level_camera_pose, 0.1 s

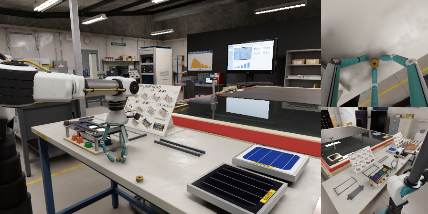R -174 361 840, 0 100 0, -34 0 -94, 38, tips 0 -25 200, 22 13 200, -22 13 199. Base. Camera 374, 0 18 98, 100 2 0
R456590460500600500466500406038t500500500i500500500m500500500 B500500500

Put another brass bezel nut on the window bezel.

R457590460500600500466500406035t500503500i497498500m502498500
